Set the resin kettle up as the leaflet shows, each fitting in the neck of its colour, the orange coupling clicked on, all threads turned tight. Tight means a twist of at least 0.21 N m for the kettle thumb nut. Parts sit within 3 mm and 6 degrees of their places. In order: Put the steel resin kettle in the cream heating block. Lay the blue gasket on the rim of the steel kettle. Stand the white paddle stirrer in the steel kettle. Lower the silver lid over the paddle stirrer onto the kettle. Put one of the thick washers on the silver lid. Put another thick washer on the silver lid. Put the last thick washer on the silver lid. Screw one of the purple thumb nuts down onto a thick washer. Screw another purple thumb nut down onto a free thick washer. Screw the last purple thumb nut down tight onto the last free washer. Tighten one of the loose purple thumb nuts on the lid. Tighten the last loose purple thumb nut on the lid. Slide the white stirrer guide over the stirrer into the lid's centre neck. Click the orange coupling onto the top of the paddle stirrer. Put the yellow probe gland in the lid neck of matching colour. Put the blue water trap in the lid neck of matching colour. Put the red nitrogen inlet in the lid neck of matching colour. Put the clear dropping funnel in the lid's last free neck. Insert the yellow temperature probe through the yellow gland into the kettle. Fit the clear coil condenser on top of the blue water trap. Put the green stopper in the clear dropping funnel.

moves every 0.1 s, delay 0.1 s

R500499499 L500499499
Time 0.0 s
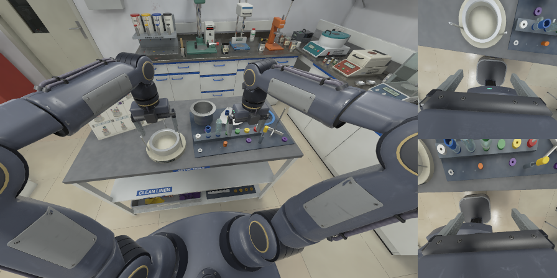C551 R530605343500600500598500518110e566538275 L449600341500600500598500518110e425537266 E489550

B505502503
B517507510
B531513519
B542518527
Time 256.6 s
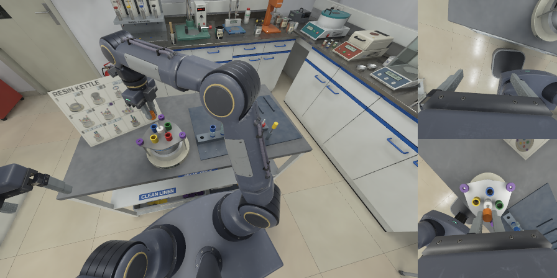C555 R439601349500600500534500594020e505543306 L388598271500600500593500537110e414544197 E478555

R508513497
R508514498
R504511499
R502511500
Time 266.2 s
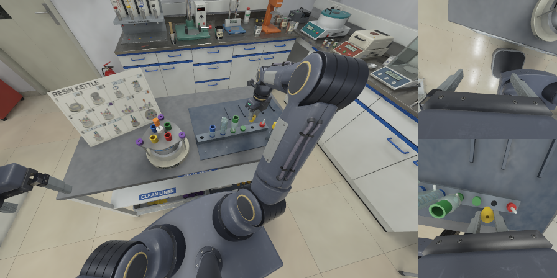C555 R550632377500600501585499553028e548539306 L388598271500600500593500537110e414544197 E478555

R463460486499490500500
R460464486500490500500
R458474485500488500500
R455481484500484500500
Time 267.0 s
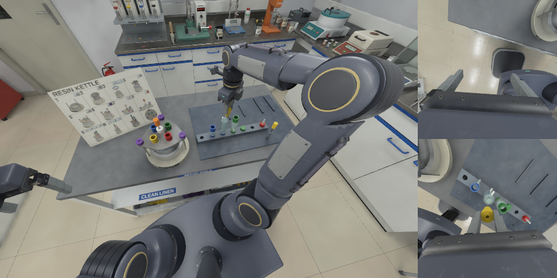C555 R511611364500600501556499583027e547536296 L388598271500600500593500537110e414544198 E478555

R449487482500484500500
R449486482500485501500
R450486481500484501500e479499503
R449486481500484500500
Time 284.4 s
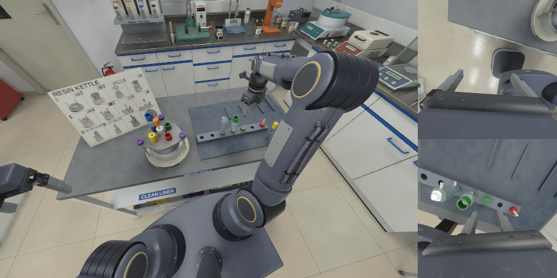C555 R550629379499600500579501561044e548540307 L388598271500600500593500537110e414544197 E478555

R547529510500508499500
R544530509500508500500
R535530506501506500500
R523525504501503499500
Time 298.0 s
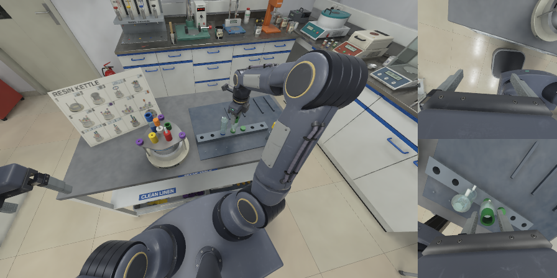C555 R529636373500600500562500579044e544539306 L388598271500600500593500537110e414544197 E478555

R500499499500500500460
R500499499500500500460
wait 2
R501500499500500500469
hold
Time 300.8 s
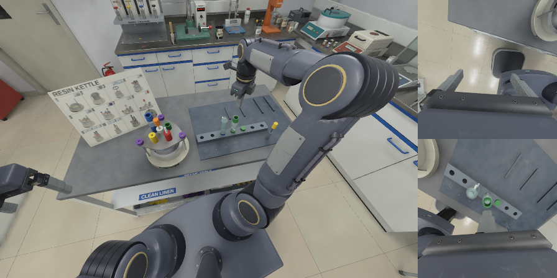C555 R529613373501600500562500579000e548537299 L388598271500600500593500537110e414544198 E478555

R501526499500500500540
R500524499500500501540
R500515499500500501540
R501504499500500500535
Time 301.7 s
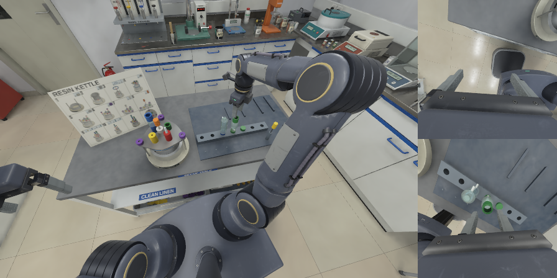C555 R529623373500600500562500579044e547537301 L388598271500600500593500537110e414544197 E478555

R501507500
R500516500501500500500
R500522499
R501522499
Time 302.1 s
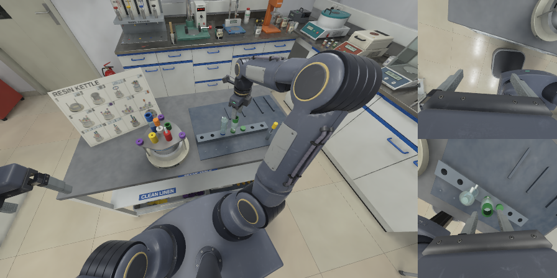C555 R529629373500600500562500579044e546538303 L388598271500600500593500537110e414544197 E478555

R501520499
R500515499
R500509499
hold
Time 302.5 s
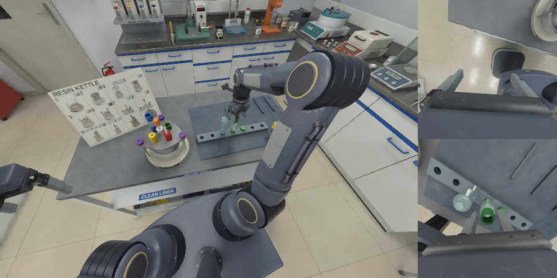C555 R529636373500600500562500579044e545539306 L388598271500600500593500537110e414544197 E478555

hold
R501499499500500500460
R501499499500500500460
R501499499500500500460
hold
R500499499500500501460
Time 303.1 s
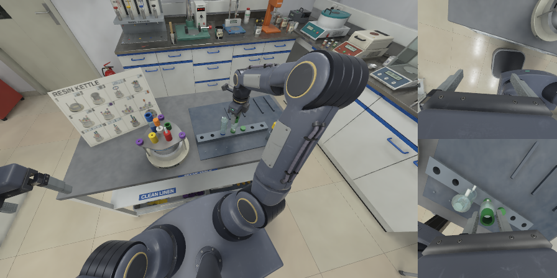C555 R529636373500600500562500579029e545539306 L388598271500600500593500537110e414544197 E478555

hold
hold
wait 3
R500487499
R500474499
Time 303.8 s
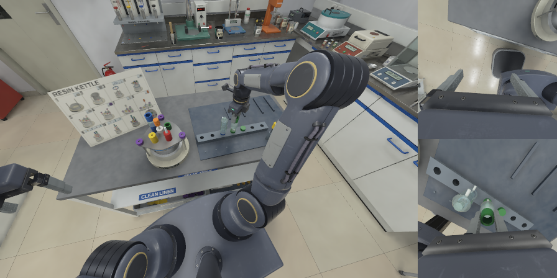C555 R529636373500600500562500579028e545539305 L388598271500600500593500537110e414544197 E478555

R501467499
R501465499
R500464499
R500464499
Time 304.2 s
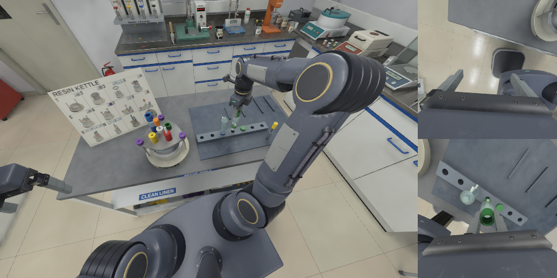C555 R529621373499600500562500579028e548537300 L388598271500600500593500537110e414544197 E478555

R500466499
R500466499
R497465499
R493467498
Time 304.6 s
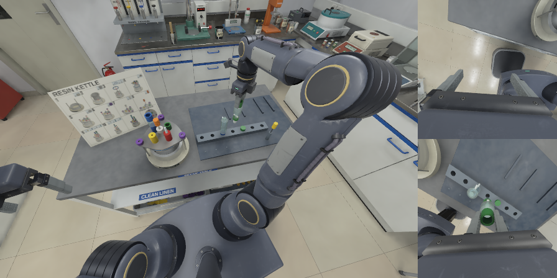C555 R529606373499600500562500579028e549536297 L388598271500600500593500537110e414544197 E478555

R487472497500502499500
R480479496500503500500
R469486495500504500500
R458489493500506500500
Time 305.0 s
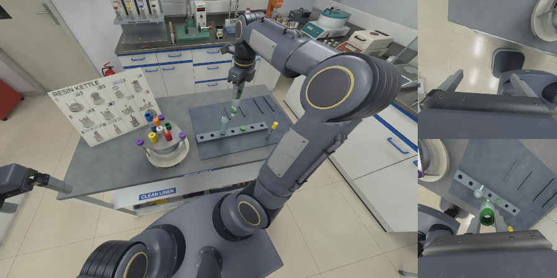C555 R522596372500600500564500577028e547536298 L388598271500600500593500537110e414544197 E478555

R450492492500508500500
R446495491500508500500
R444496491500508500500
R444496491500508501500
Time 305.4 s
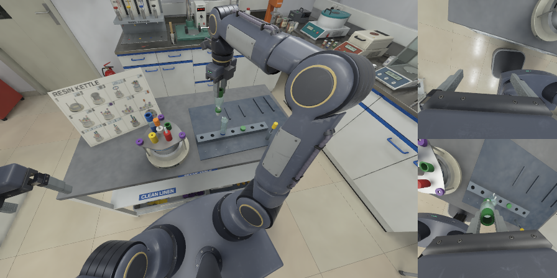C555 R500593369501600500572499569028e538536302 L388598271500600500593500537110e414544197 E478555

R445496491500508501500e468503507
R444497491500508501500
R445497491500508500500
R446497491500508500500
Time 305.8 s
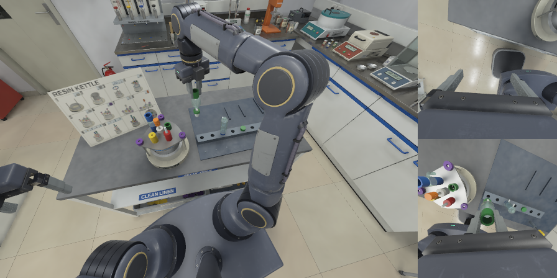C555 R476592366500600500580500559028e523538305 L388598271500600500593500537110e414544197 E478555

R445496491501508501500
R446496491501508501500
R455497493500506500500
R465498494500505500500
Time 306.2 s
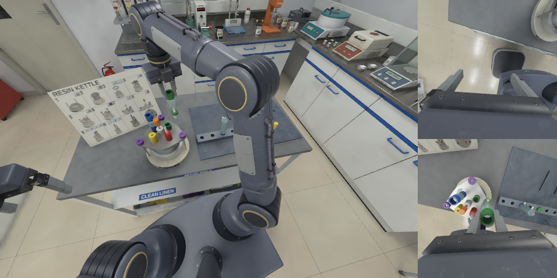C555 R452590362500600501587499549028e506544309 L388598271500600500593500537110e414544197 E478555

R481499497500503501500
hold
hold
hold
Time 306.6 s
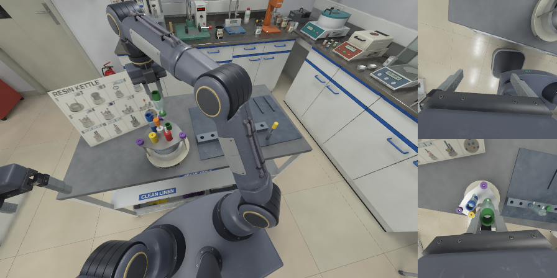C555 R445590361500600500589500546028e502546309 L388598271500600500593500537110e414544197 E478555

R501499499
hold
R504502495
R508507489
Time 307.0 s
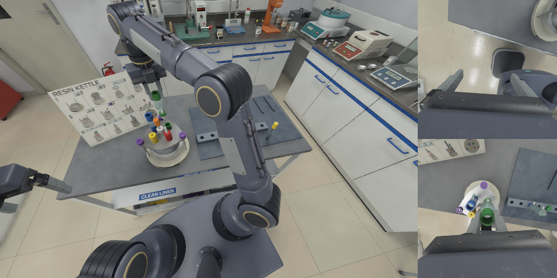C555 R445590361500600500589500546028e503546309 L388598271500600500593500537110e414544197 E478555

R509510487500500499500
R507511491
R504513496
R502514499
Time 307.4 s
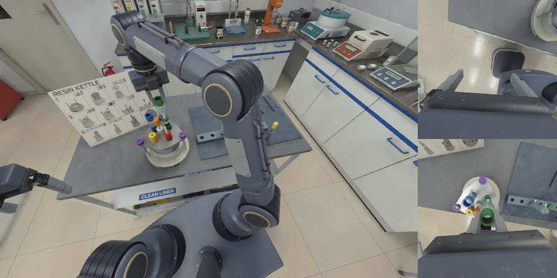C555 R447595357501600500589499546028e507543306 L388598271500600500593500537110e414544197 E478555

R501515499
R501514499
R501510500
R502504500
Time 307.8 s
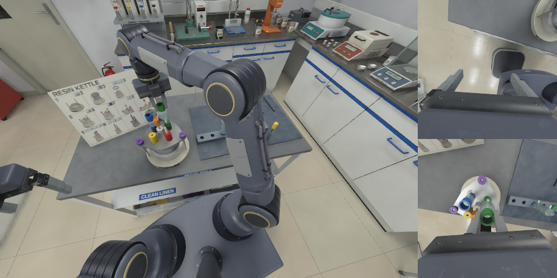C555 R447602357501600500589499546028e507543306 L388598271500600500593500537110e414544197 E478555

hold
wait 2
R501501499500500500512
hold
hold
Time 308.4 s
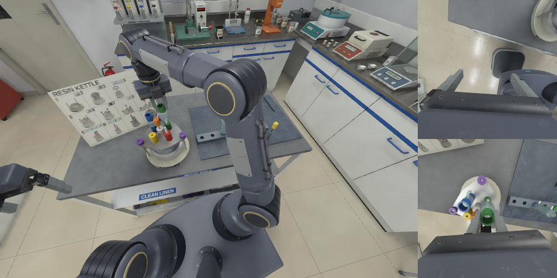C555 R447602357500600500589500546028e507543306 L388598271500600500593500537110e414544198 E478555

hold
hold
hold
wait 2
R502485500
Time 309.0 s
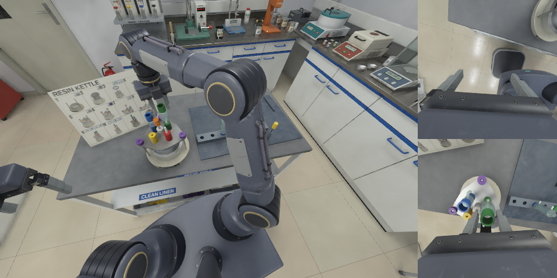C555 R447603357501600500589499546040e507543306 L388598271500600500593500537110e414544197 E478555

R502472500500500500496
R505467499
R511472499
R525486501500501500500
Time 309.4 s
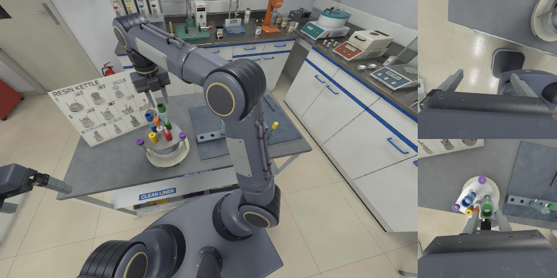C555 R449592357500600500589499546040e508542306 L388598271500600500593500537110e414544197 E478555

R538500502500503500500
R547508503
R551511502500502500500
R554513502500503500500
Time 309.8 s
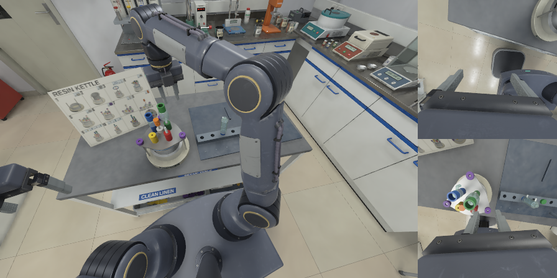C555 R465592358500600500590500544036e523537302 L388598271500600500593500537110e414544197 E478555

R554514503500503500500
R552514503500503500500
R553514502500503500500
R552513502499503500500
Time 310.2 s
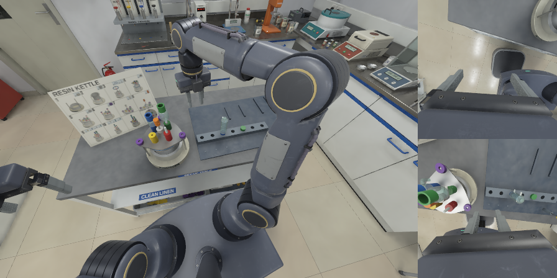C555 R488599359500600500592500540036e538535297 L388598271500600500593500537110e414544197 E478555

R552513502500503500500
R553514503500503500500
R552514502500503500500
R553514502500503499500
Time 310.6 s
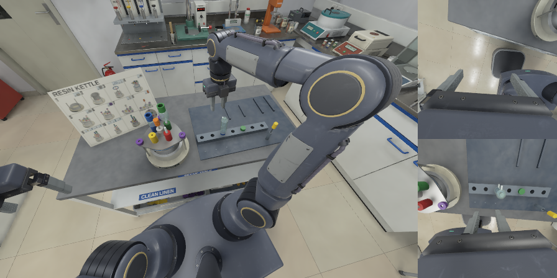C555 R510605360500600500593500536036e549535292 L388598271500600500593500537110e414544198 E478555

R552514502500502499500
R552514503500502500500
R553514503500503500500
R552514502500503500500
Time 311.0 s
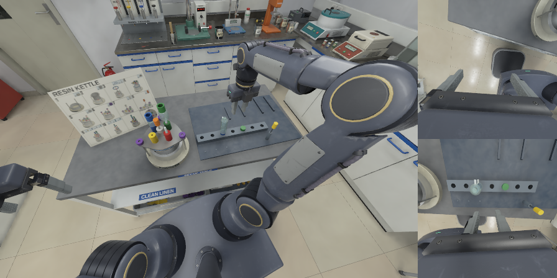C555 R533611362500600500595501532036e555535288 L388598271500600500593500537110e414544198 E478555

R553514502500503500500
R552514503501503499500
R551514503501503499500
R552514502500503500500
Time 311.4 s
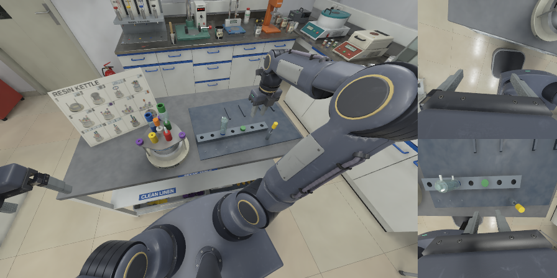C555 R555618363500600500596500528036e556536289 L388598271500600500593500537110e414544197 E478555

R551514502500503500500
R544512502
R533509502500502499500
R518504501
